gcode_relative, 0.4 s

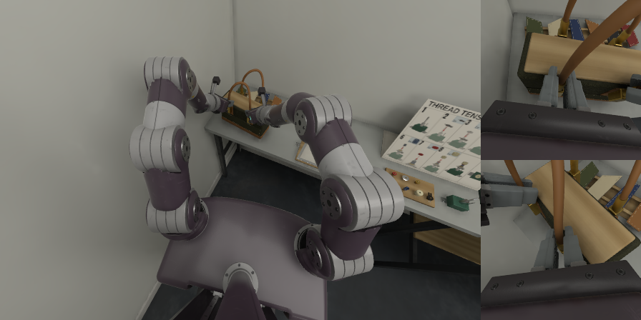R 578 100 176, 58 51 -63, 66 -75 0, 15. L 623 208 171, 73 -31 -61, -40 -92 0, 14. Base. Camera 6 15 799, 45 10 -89, 22 -98 0

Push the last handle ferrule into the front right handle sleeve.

T1 G91 G1 X0.0 Y0.3 Z-0.1 A0.0 B-0.4 C0.0 S29.6
T2 G91 G1 X0.1 Y0.3 Z-1.0 A0.0 B0.0 C0.0 S30.3
